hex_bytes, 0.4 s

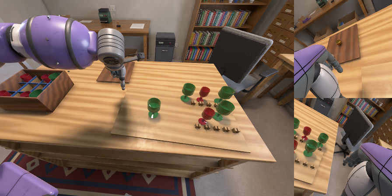R 404 168 39, 0 100 0, 34 0 94, 96, tips 15 -12 123, 21 106 124, 4 106 125, -13 107 122. L -118 317 389, -3 100 -1, 32 0 -95, 44, tips 15 -6 125, 15 -87 126, 6 -44 74, -10 -40 66. Base. Head 20 48. Camera 458, 0 74 67, 100 0 0

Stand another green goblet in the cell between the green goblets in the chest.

800800800800800800000800800800800800800800800800800800800DC09B07EA7F59588A88C9800800800800800800800800800800800800800800800800800
